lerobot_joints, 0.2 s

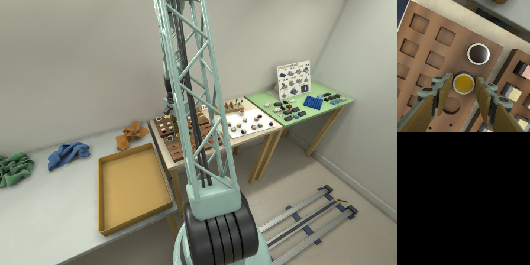R joints 51 37 122 0 21 61, 433 -491 64, 0 0 -100, 93 -36 0, 46. Torso joints 102. Base. Camera 15 134 738, 31 -68 -67, -91 -41 0
{"j1.pos": 50.6, "j2.pos": 36.5, "j3.pos": 122.4, "j4.pos": -0.1, "j5.pos": 20.8, "j6.pos": 60.8, "grip.pos": 26, "t1.pos": 101.5, "forward.pos": 0.0, "left.pos": 0.0, "turn_left.pos": 0.0}

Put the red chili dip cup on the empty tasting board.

{"j1.pos": 51.1, "j2.pos": 34.1, "j3.pos": 121.7, "j4.pos": -0.1, "j5.pos": 24.0, "j6.pos": 60.2, "grip.pos": 29, "t1.pos": 101.6, "forward.pos": 0.0, "left.pos": 0.0, "turn_left.pos": 0.0}
